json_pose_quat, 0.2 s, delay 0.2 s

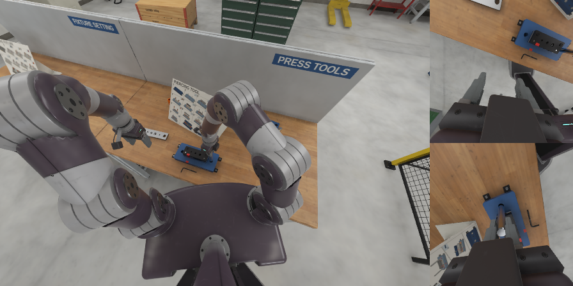R 364 -12 155, 0 -1 -100, -82 58 -1, 19. L 359 296 314, 1 0 -100, -25 -97 -1, 66. Base. Camera 9 -5 866, 50 -4 -86, -9 -100 0
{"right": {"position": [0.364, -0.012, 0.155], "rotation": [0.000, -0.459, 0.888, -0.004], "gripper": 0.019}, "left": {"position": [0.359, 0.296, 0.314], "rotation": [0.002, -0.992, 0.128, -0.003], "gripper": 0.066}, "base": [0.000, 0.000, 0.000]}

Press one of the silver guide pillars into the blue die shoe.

{"right": {"position": [0.365, -0.013, 0.134], "rotation": [0.000, -0.458, 0.889, -0.004], "gripper": 0.000}, "left": {"position": [0.359, 0.295, 0.314]}}
